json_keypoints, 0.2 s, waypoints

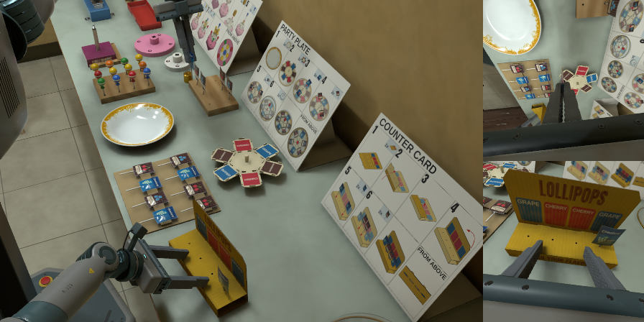R 559 -96 50, 60 54 -60, 67 -74 0, 86. L 437 470 277, 26 -33 -91, 80 59 1, 5. Base. Camera 814 -899 1091, -13 75 -65, 99 16 -1
{"right": {"points": [486.7, -160.5, 121.6, 523.1, -56.6, 50.2, 593.9, -135.5, 50.3]}, "left": {"points": [405.1, 509.7, 385.3, 446.6, 476.9, 276.8, 426.7, 462.2, 276.5]}, "base": [0.0, 0.0, 0.000]}

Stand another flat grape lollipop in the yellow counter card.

{"right": {"points": [486.7, -160.7, 118.1, 522.7, -57.6, 45.5, 593.4, -136.6, 45.7]}, "left": {"points": [403.0, 441.2, 411.5, 442.1, 405.2, 303.4, 426.2, 393.2, 303.5]}}
